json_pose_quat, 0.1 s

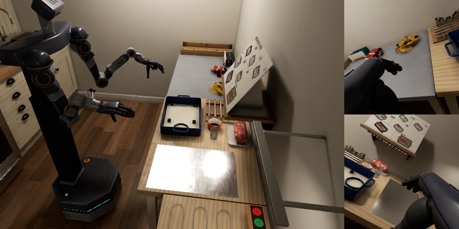R 479 -237 224, 48 22 -85, 87 3 49, 96, tips 15 -12 123, 21 106 124, 4 106 125, -13 107 122, -28 104 102. L 518 414 159, 32 -9 -94, -89 -38 -26, 96, tips 15 12 123, 23 -106 124, 6 -106 125, -10 -40 66, -21 -39 59. Base. Camera 864 -1224 961, -11 81 -57, 99 14 1
{"right": {"position": [0.479, -0.237, 0.224], "rotation": [0.107, 0.650, 0.710, 0.250], "gripper": 0.096, "thumb": [0.015, -0.012, 0.123], "index": [0.021, 0.106, 0.124], "middle": [0.004, 0.106, 0.125], "ring": [-0.013, 0.107, 0.122], "little": [-0.028, 0.104, 0.102]}, "left": {"position": [0.518, 0.414, 0.159], "rotation": [0.051, -0.815, 0.554, -0.159], "gripper": 0.096, "thumb": [0.015, 0.012, 0.123], "index": [0.023, -0.106, 0.124], "middle": [0.006, -0.106, 0.125], "ring": [-0.010, -0.040, 0.066], "little": [-0.021, -0.039, 0.059]}, "base": [0.000, 0.000, 0.000]}

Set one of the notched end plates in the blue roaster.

{"right": {"position": [0.480, -0.237, 0.223], "rotation": [0.107, 0.650, 0.710, 0.249]}, "left": {"position": [0.519, 0.415, 0.158], "rotation": [0.050, -0.816, 0.554, -0.158], "middle": [0.005, -0.106, 0.125]}, "base": [0.023, 0.013, -0.033]}
